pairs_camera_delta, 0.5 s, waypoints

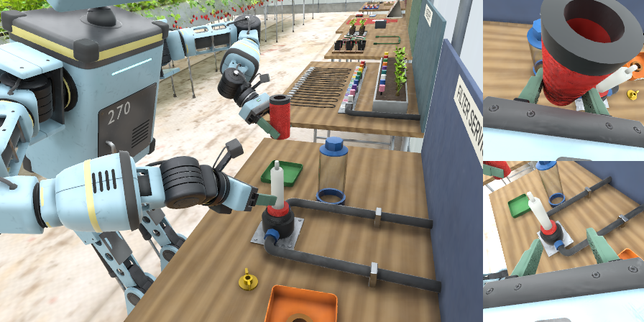R 31 69 735, 62 16 77, 72 28 -64, 72. L 116 -90 1009, 71 69 -16, -58 43 -69, 56. Base. Camera 648, -7 -88 -47

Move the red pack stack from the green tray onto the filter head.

R: position x=-18 y=-47 z=+14 rotation rx=+1.8 ry=-2.0 rz=-3.1 | L: position x=-21 y=+50 z=-126 rotation rx=-0.1 ry=+0.0 rz=-0.1 grip=-10
